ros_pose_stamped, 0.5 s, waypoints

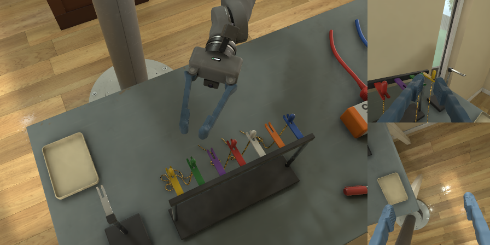R 460 -624 287, 0 0 -100, -42 -91 0, 124. L 696 -235 199, 52 -85 -5, -86 -52 1, 19. Camera 882 -420 732, -35 30 -89, 66 76 0
right_pose: {position: {x: 0.4600, y: -0.6238, z: 0.2870}, orientation: {x: -0.977, y: 0.214, z: -0.001, w: 0.001}}
right_gripper: {position: 0.1240}
left_pose: {position: {x: 0.6957, y: -0.2348, z: 0.1994}, orientation: {x: 0.632, y: -0.353, z: 0.599, w: 0.342}}
left_gripper: {position: 0.0192}

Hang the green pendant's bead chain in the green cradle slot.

right_pose: {position: {x: 0.4605, y: -0.6235, z: 0.2871}, orientation: {x: -0.977, y: 0.214, z: -0.001, w: 0.000}}
left_pose: {position: {x: 0.6580, y: -0.1990, z: 0.2130}, orientation: {x: 0.629, y: -0.357, z: 0.602, w: 0.339}}
left_gripper: {position: 0.0967}
